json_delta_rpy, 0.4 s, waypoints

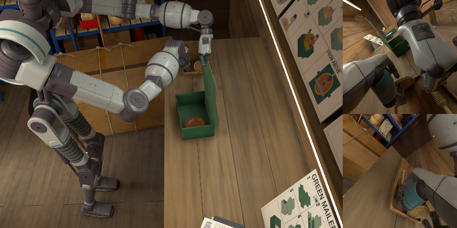R 605 361 27, 32 0 -95, 5 100 1, 0, tips 21 48 152, 26 65 154, 8 55 85. L 693 342 54, 2 -11 -99, -8 99 -12, 16, tips 24 -32 134, 26 -82 135, 8 -54 92. Base. Camera 694 -1173 1278, -9 68 -73, 100 7 -5

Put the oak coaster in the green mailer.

{"right": {"position": {"x": -0.2, "y": -2.3, "z": -13.0}, "rotation": {"roll": -0.9, "pitch": 0.4, "yaw": 0.0}, "thumb": {"thumb_x": 0.0, "thumb_y": 2.6, "thumb_z": -0.9}, "index": {"index_x": 0.6, "index_y": 1.5, "index_z": 0.1}, "middle": {"middle_x": 0.0, "middle_y": 0.0, "middle_z": 0.1}}, "left": {"position": {"x": 1.3, "y": 0.5, "z": -1.4}, "rotation": {"roll": -0.1, "pitch": 0.1, "yaw": 0.0}, "grip": 0.06, "thumb": {"thumb_x": 0.1, "thumb_y": -4.9, "thumb_z": -1.0}, "index": {"index_x": 1.4, "index_y": 8.1, "index_z": 0.1}, "middle": {"middle_x": 0.8, "middle_y": -0.1, "middle_z": -0.4}}, "base": {"forward": -0.1, "left": 0.0, "turn_left": 0.0}}
